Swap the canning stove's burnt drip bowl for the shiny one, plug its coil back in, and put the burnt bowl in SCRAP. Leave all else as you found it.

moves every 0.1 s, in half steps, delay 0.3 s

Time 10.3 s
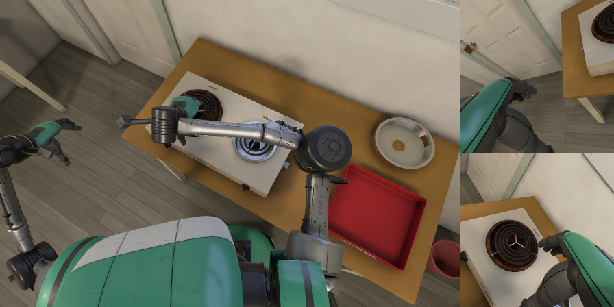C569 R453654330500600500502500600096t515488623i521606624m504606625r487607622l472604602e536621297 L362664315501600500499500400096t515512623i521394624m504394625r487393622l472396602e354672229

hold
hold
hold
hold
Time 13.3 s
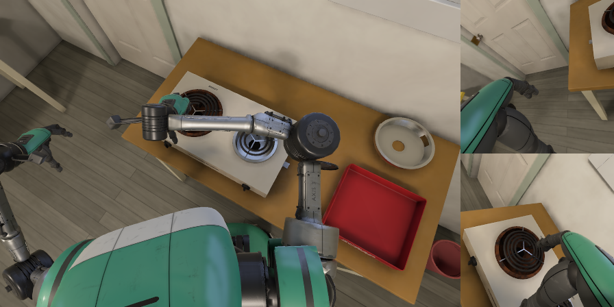C569 R451654332500600500498500600096t515488623i523606624m506606625r490540566l479539560e537621300 L360665314500600500501500400091t515507624i523403626m506399625r491460567l479461560e353671228

R576498549 L599528548498526499500i499500500m501500500
R573500545 L600528547498526499500t500494500i500505500m500503500r500500499l500500499
R566500541 L600528547500524500500t500498500i500501500m500502500l501500500
R553500533 L601528549501524498500t500494500i500503500m500504500
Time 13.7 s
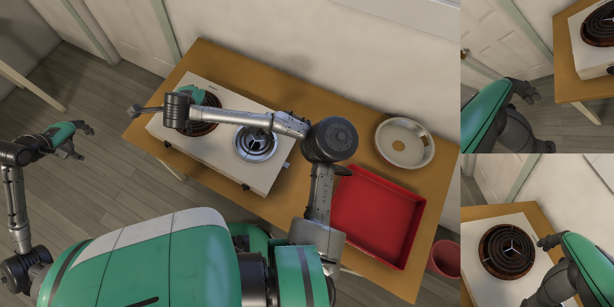C569 R462654339500600500498500600096t515488623i523606624m506606625r490540566l479539560e545622298 L375668321500600499489499401070t515495624i524411626m506411625r491460567l479461560e352669232

R539498525 L603528550501526498500t500501500i500499500m500501500
R520498514 L603528550501526498500
L603528550500526500500
R500500500 L603526550500526500500
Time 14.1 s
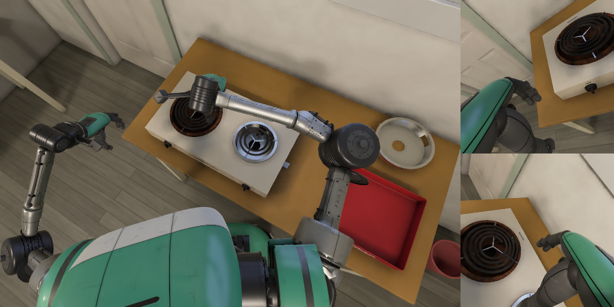C569 R475654347500600500498500600096t515488623i523606624m506606625r490540566l479539560e555624295 L395674330499600498472498404064t515492624i524414626m506413625r491460566l479461559e353666243

L603526550503526499500
L603526550503526499500
L603526550501524498500
L598526550500524500500
